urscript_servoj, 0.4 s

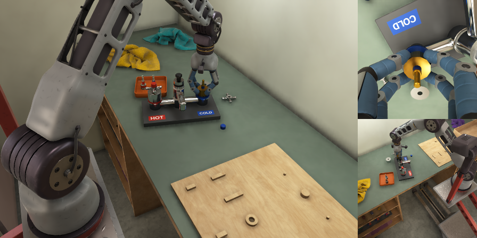R joints -29 41 90 0 50 -114, 830 297 85, -1 0 -100, -79 62 0, 18, tips 19 -17 146, 18 17 146, -18 17 146, -18 -17 146. Torso joints 393. Base. Camera 348 -484 690, 34 69 -64, 90 -44 -1
servoj([-0.4999, 0.7073, 1.5662, 0.0037, 0.8726, -1.9811])
rq_move(218)
set_thumb([0.019, -0.017, 0.146])
set_index([0.018, 0.017, 0.146])
set_middle([-0.018, 0.017, 0.146])
set_ring([-0.018, -0.017, 0.146])
set_torso([0.393])
set_base([0.000, 0.000, 0.0000])

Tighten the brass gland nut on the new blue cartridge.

servoj([-0.5017, 0.7073, 1.5639, -0.0022, 0.8762, -1.0489])
rq_move(250)
set_thumb([0.018, 0.003, 0.137])
set_index([0.018, -0.013, 0.131])
set_middle([-0.018, -0.012, 0.131])
set_ring([-0.018, 0.013, 0.131])
set_base([0.000, 0.000, 0.0001])
